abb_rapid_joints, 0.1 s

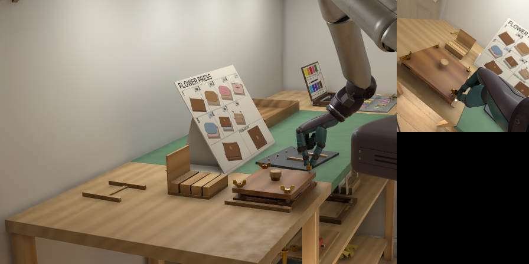R joints 13 59 -33 103 -89 -67 47, 475 -158 66, -3 19 -98, 85 52 8, 0, tips 16 38 125, 17 51 125, 6 45 63, -10 43 56, -22 42 51. Torso joints 794. Base. Camera -477 1111 505, 72 -66 -22, -68 -73 -4
MoveAbsJ [13.2,58.5,-33.1,102.7,-88.7,-67.3,47.2], vmax, fine, tool0;
g_MoveTo 0.0;
Set_thumb [15.7,38.1,124.8];
Set_index [17.1,51.0,125.5];
Set_middle [6.4,44.8,62.8];
Set_ring [-10.3,42.5,56.3];
Set_little [-21.8,41.7,51.3];
Set_torso [794.4];
Set_base [0.0,0.0,0.0];

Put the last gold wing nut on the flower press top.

MoveAbsJ [13.3,59.2,-32.9,102.3,-88.9,-67.5,47.8], vmax, fine, tool0;
g_MoveTo 0.3;
Set_thumb [18.1,48.9,121.5];
Set_index [18.0,43.7,123.3];
Set_middle [6.4,44.8,62.7];
Set_ring [-10.6,42.1,55.7];
Set_little [-21.2,40.9,51.4];
Set_base [0.0,-0.1,0.0];
